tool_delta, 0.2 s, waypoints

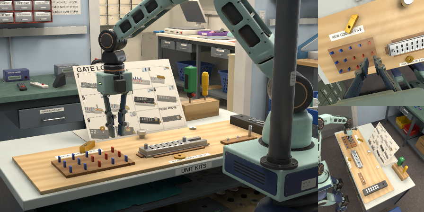R -135 403 1387, 1 100 0, 86 -1 51, 20. Base. Camera 1395, 0 23 97, 100 0 0

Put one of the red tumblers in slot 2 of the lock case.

R500471520501500500500 B500500500
